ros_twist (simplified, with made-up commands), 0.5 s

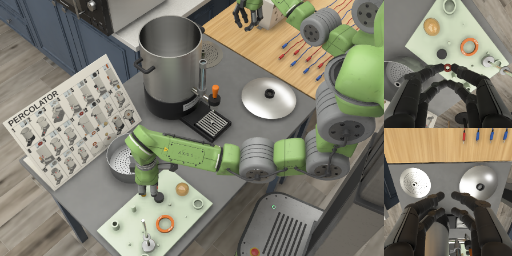R 494 -369 270, 0 0 -100, -97 26 0, 12, tips 19 -14 146, 18 14 147, -18 14 147, -18 -14 146. L 513 345 135, 0 1 -100, -45 89 1, 10, tips 19 12 146, 18 -14 145, -18 -7 146, -18 4 146. Base. Camera 137 813 1256, 26 -53 -81, -89 -45 1

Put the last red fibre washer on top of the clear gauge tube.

right_twist: {linear: {x: 0.000, y: 0.000, z: 0.000}, angular: {x: 0.00, y: 0.00, z: 0.00}}
right_gripper: {position: 0.012}
right_thumb: {thumb_x: 0.000, thumb_y: 0.000, thumb_z: 0.000}
right_index: {index_x: 0.000, index_y: 0.000, index_z: 0.000}
right_middle: {middle_x: 0.000, middle_y: 0.000, middle_z: 0.000}
right_ring: {ring_x: 0.000, ring_y: 0.000, ring_z: 0.000}
left_twist: {linear: {x: 0.004, y: -0.161, z: 0.104}, angular: {x: 0.01, y: 0.00, z: 0.70}}
left_gripper: {position: 0.000}
left_thumb: {thumb_x: 0.000, thumb_y: 0.000, thumb_z: 0.000}
left_index: {index_x: 0.000, index_y: 0.000, index_z: 0.000}
left_middle: {middle_x: 0.000, middle_y: 0.000, middle_z: 0.000}
left_ring: {ring_x: 0.000, ring_y: 0.000, ring_z: 0.000}
cmd_vel: {linear: {x: 0.000, y: 0.000}, angular: {z: 0.000}}
